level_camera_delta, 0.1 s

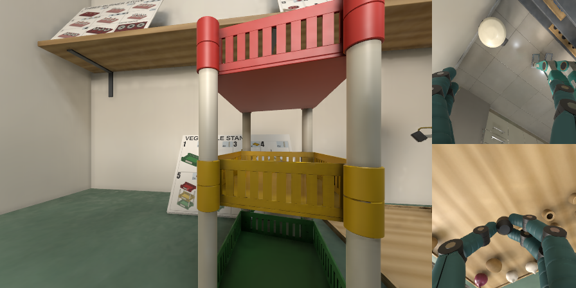R 577 95 375, 1 100 -1, 68 0 73, 13, tips 0 -17 145, 12 14 146, -12 12 146. L -522 -27 -214, 0 100 0, 89 0 45, 126, tips 0 75 145, 12 -74 147, -12 -74 147. Base. Head -27 0. Camera 1088, 0 0 100, 100 0 0

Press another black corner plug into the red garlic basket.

R500500500500500500487t500518492i500484493m500486494 L501500500 B500500500
